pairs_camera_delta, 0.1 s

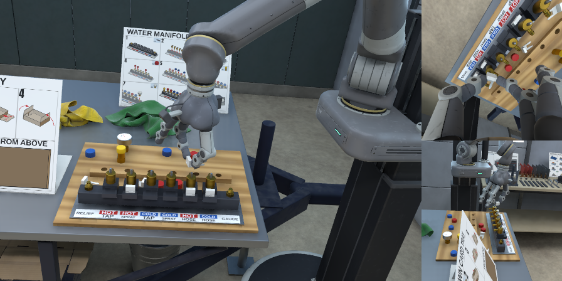R -48 36 1013, -14 82 55, -60 -51 62, 17, tips 0 -22 176, 30 99 175, 0 19 177, -30 95 176. Camera 707, 10 -86 -49

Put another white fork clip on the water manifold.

position x=-32 y=+9 z=-22 rotation rx=+2.2 ry=-21.8 rz=-12.1 grip=-15 thumb thumb_x=+0 thumb_y=+8 thumb_z=-3 index index_x=+0 index_y=+0 index_z=+0 middle middle_x=+0 middle_y=-14 middle_z=-5 ring ring_x=+0 ring_y=+0 ring_z=+0
